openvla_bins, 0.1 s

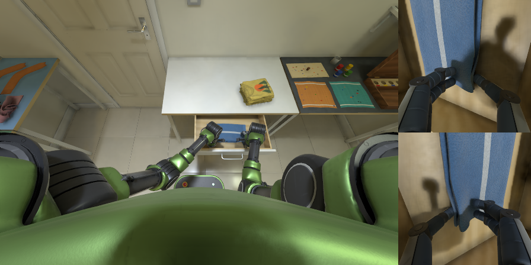R 320 46 964, -1 -4 100, -3 -100 -4, 31, tips 0 -25 145, 12 24 146, -12 23 146. L 86 46 964, 5 -4 100, -11 99 4, 31, tips 0 25 146, 12 -23 146, -12 -23 146. Base. Head 0 66. Camera 1602, 0 -41 -91

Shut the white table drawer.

128 127 124 129 128 128 63 128 128 128 128 128 128 128 128 128 128 126 124 129 128 128 63 128 128 128 128 128 128 128 128 128 128 128 128 128 128
